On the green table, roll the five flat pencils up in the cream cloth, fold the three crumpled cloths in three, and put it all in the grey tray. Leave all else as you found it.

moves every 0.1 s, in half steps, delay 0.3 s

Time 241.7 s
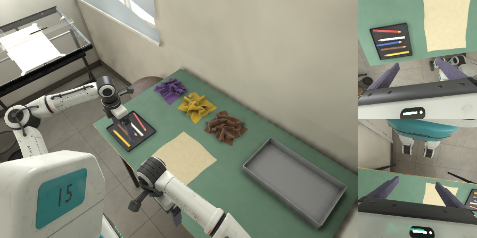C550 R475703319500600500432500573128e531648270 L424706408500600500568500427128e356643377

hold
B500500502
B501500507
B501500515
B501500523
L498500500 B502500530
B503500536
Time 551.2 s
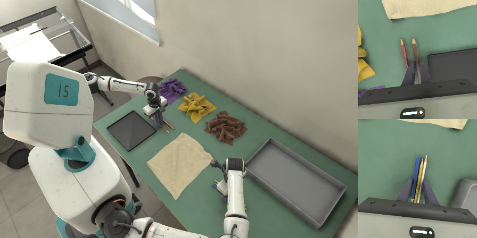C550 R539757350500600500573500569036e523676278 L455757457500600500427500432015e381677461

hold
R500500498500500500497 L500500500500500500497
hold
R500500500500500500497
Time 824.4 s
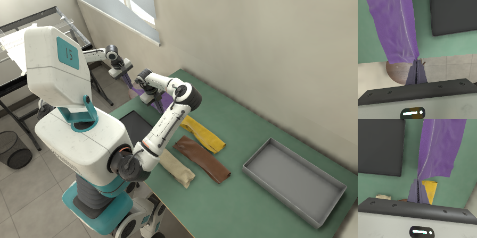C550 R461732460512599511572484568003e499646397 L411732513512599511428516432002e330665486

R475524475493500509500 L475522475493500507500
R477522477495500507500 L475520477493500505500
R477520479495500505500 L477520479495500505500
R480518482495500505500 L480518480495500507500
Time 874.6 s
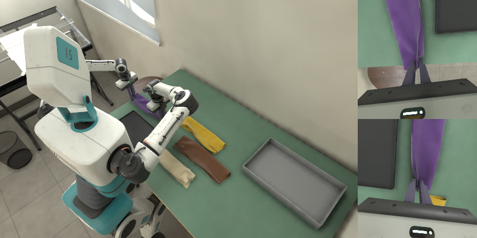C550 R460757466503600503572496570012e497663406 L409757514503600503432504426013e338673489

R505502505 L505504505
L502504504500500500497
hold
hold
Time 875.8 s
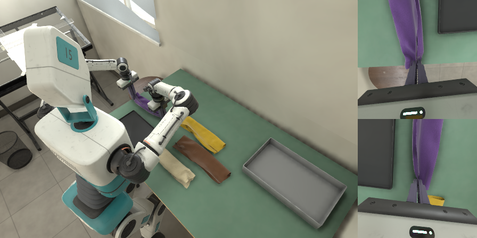C550 R461757467503600503572496570004e497663406 L410757516503600503432504426004e339673490

R502500502 L500502502
R502496504 L500498502e504488500
R502488504 L502490502e504488500
R502480502498498502500 L504480503
R502474504 L504474503498500502500
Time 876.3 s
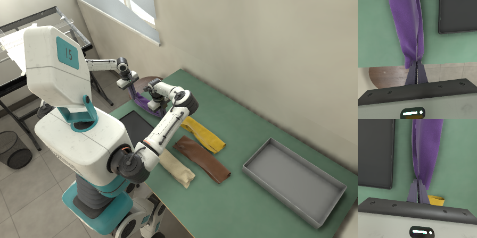C550 R461757467503600503572496570004e497663406 L410757516503600503432504426004e339673490

R503470506 L504470503498502502500
R504468503498498500500 L506468503
R504468503 L508466503
R505466505498498502500 L509466505498500502500
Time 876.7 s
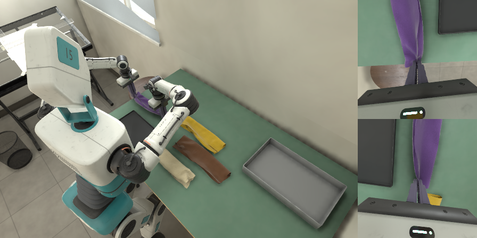C550 R462753468502600502571497570004e497662406 L411753516502600502432503426004e340671489

R503466506 L507466505
R502468504498498502500 L506468503498502502500
R502470504 L506470503498502502500
R504474503 L504474503
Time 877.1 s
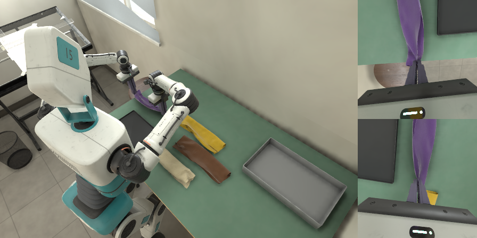C550 R463747469502600501570498571004e497659405 L412747517502600502432503427004e342668489

R502478504498498500500 L504480503
R502486502 L504486502
R500492502 L502490500
L500494500
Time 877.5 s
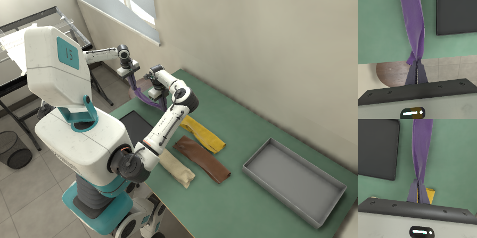C550 R464739470500600501570499572004e497657404 L414739518500600500431500427004e344666489

R500498500
hold
hold
hold
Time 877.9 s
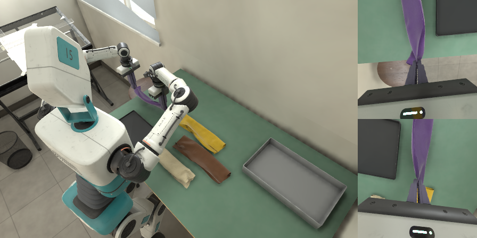C550 R464737471500600500569500572004e496656404 L414737518500600500431501428004e345665489

R502496502 L500496498
R506490501500498500500 L502490496498498500500e502488498
R510480503500494500500 L503480494498494500500
R513472507500492500500 L503474492500492502500
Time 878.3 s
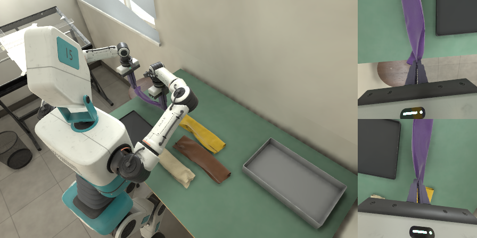C550 R464737471500600500569500572004e496656404 L414737518500600500431500427004e345665489

R515468508500492500500 L503468490500492500500
R519464506500490500500 L503464490500490500500
R519462508500490500500 L501462490500490500500
R519462508500490500500 L503462488500490500500
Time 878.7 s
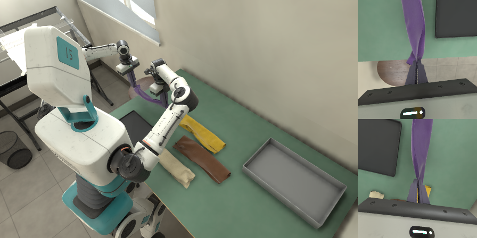C550 R466732472500600500566500575004e496655404 L415732517500600500434500425004e345663489

R517466506500490500500 L503466488498490502500
R515472506500492500500 L503470490498492500500
R511480505500494500500 L503480494500494500500
R506486503500496500500 L502488496500496500500
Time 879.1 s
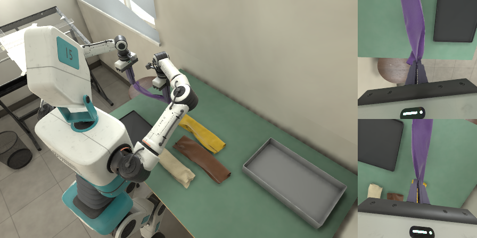C550 R470725473500600500560500580004e496653403 L415725514500600500440500420004e345659488

L500492498
R500498500500498500500
R500500500
hold
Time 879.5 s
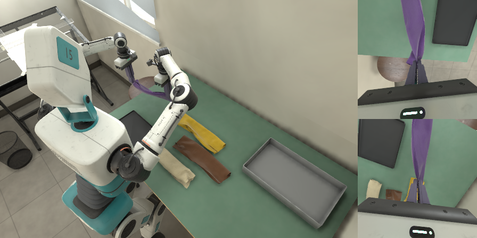C550 R473719474500600500557500582004e496652403 L416720513500600500444500417004e345657487

hold
B496500503
B488500508
B478500515
B469499522
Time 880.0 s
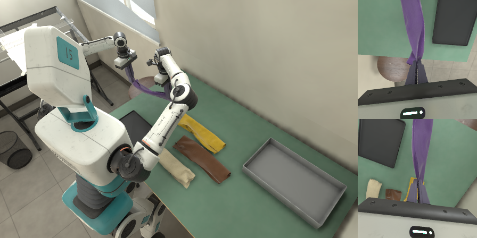C550 R473719474500600500556500583004e496651403 L416719513500600500444500417004e345657487

B460499528
R498500500 B452499533
L498498498 B446498537
R498498498 B441498541
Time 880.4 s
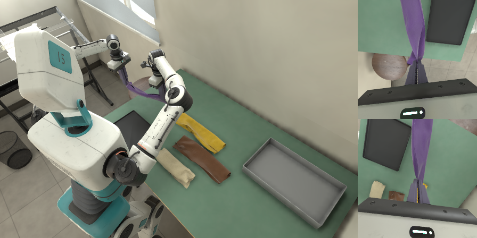C550 R465720471500600500553500585004e490652400 L407720508500600499446499416004e336657478

B437497544
L498500500 B435497546
B434497547
B434497546
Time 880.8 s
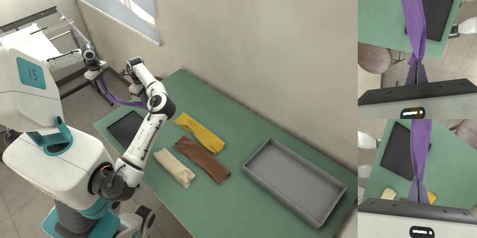C550 R439720457500600500542500591004e473652390 L377720486500600500457500410004e311657450

B436497544
R500500500 B439498542
L502500500500498502500 B444498539
B450498535
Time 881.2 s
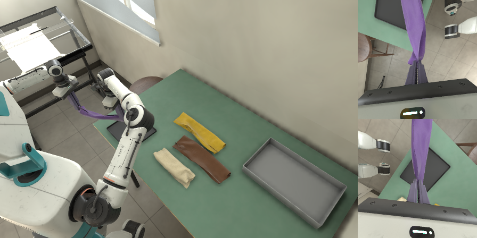C550 R411719437500600500529500596004e455651376 L345720457500600500471500404004e286657412

B458499530
B466499525
B474500519
R504502502 L502502502 B484500512
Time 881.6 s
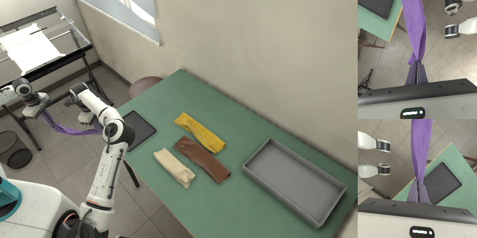C550 R392719419500600500518500598004e440651361 L324719431500600500482500402004e269657376

B493500504
L502502504 B499500497
B501500491
B500500484
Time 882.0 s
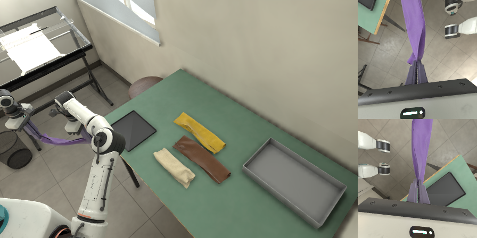C550 R380719406500600500511500599004e434651354 L312719414500600500489500401004e262657359

B499500477
L502500500500502500500 B499500470
R502500500 B500500464
B500500458
